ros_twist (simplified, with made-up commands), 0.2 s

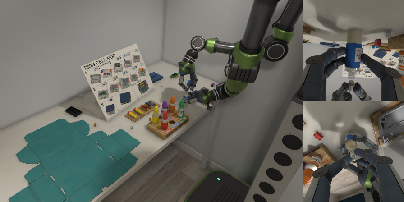R 413 11 944, -16 -6 -99, -34 -93 11, 7, tips 0 -11 145, 12 10 147, -12 16 147. L 412 8 877, 89 15 -42, -17 99 1, 25, tips 0 21 145, 12 -21 146, -12 -21 147. Base. Camera -121 891 1545, 55 -61 -57, -73 -69 3

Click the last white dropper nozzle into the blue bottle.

right_twist: {linear: {x: 0.001, y: 0.002, z: -0.015}, angular: {x: -0.04, y: 0.00, z: 0.00}}
right_gripper: {position: 0.000}
right_thumb: {thumb_x: 0.000, thumb_y: 0.000, thumb_z: 0.000}
right_index: {index_x: 0.000, index_y: 0.000, index_z: 0.000}
right_middle: {middle_x: 0.000, middle_y: 0.000, middle_z: 0.000}
left_twist: {linear: {x: 0.000, y: 0.000, z: 0.000}, angular: {x: 0.00, y: 0.00, z: 0.00}}
left_gripper: {position: 0.010}
left_thumb: {thumb_x: 0.000, thumb_y: 0.000, thumb_z: 0.000}
left_index: {index_x: 0.000, index_y: 0.000, index_z: 0.000}
left_middle: {middle_x: 0.000, middle_y: 0.000, middle_z: 0.000}
cmd_vel: {linear: {x: 0.000, y: 0.000}, angular: {z: 0.00}}
